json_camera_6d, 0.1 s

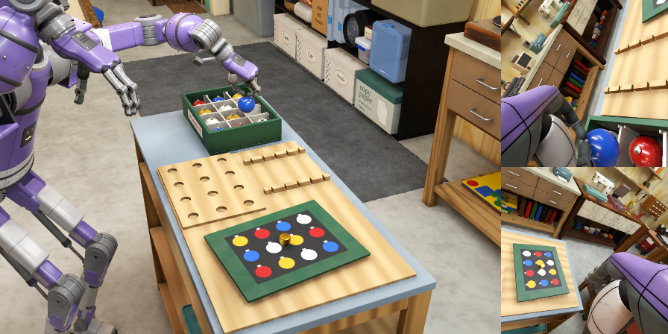R -268 -122 992, 3 85 53, 96 13 -26, 96, tips 15 -12 123, 21 106 124, 4 106 125, -13 107 122. L -9 -216 1626, 15 71 68, -92 -16 37, 0, tips 17 -35 106, 19 -56 108, 7 -45 63, -10 -43 56. Base. Camera 825, -2 -85 -53
{"right": {"position": [-0.268, -0.122, 0.992], "rotation": [0.288, -0.517, 0.806, 0.957, 0.133, -0.256], "gripper": 0.096, "thumb": [0.015, -0.012, 0.123], "index": [0.021, 0.106, 0.124], "middle": [0.004, 0.106, 0.125], "ring": [-0.013, 0.107, 0.122]}, "left": {"position": [-0.009, -0.216, 1.626], "rotation": [-0.375, 0.680, -0.630, -0.915, -0.164, 0.368], "gripper": 0.000, "thumb": [0.017, -0.035, 0.106], "index": [0.019, -0.056, 0.108], "middle": [0.007, -0.045, 0.063], "ring": [-0.010, -0.043, 0.056]}, "base": [0.000, 0.000, 0.000]}

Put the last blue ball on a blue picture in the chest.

{"right": {"position": [-0.268, -0.122, 0.992], "rotation": [0.288, -0.516, 0.807, 0.957, 0.134, -0.256], "gripper": 0.096, "thumb": [0.015, -0.012, 0.123], "index": [0.021, 0.106, 0.124], "middle": [0.004, 0.106, 0.125], "ring": [-0.013, 0.107, 0.122]}, "left": {"position": [0.004, -0.237, 1.665], "rotation": [-0.374, 0.681, -0.630, -0.916, -0.162, 0.368], "gripper": 0.000, "thumb": [0.018, -0.040, 0.103], "index": [0.020, -0.051, 0.105], "middle": [0.007, -0.045, 0.063], "ring": [-0.010, -0.043, 0.057]}, "base": [0.000, 0.000, 0.000]}
